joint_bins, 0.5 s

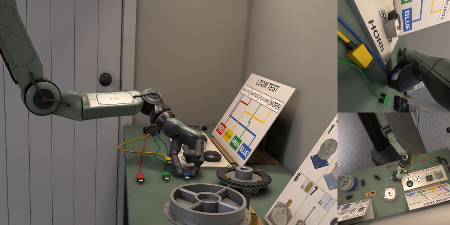R joints 5 17 75 -53 -74 17, 600 -235 19, -37 -60 -71, 86 -52 -1, 6, tips 20 37 148, 21 73 150, 8 53 89, -13 48 79. Torso joints 707. Base. Camera -59 -1164 431, 52 83 -20, 85 -52 5

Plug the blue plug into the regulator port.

127 129 156 141 111 109 0 130 136 125 130 119 125 128 127 124 128 128 125 128 128 128 128
